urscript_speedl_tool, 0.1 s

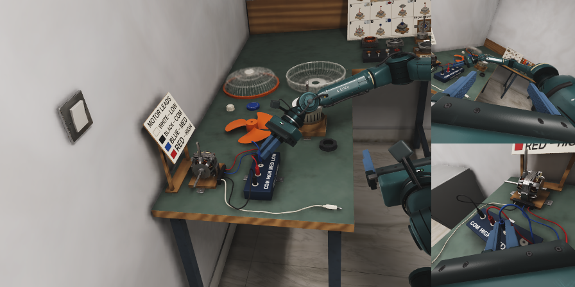R 33 705 1019, -76 51 -42, -48 0 88, 11. L 262 434 585, 15 8 98, 96 -23 -13, 110. Base. Camera 781, -9 53 84, 99 16 0

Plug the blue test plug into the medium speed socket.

speedl(in_tool([-0.020, 0.003, 0.008, 0.00, 0.00, 0.00]), a=5) # right
rq_move(255) # right
speedl(in_tool([0.000, 0.000, 0.000, 0.00, 0.00, 0.00]), a=5) # left
rq_move(0) # left
set_base([0.000, 0.000, 0.00])
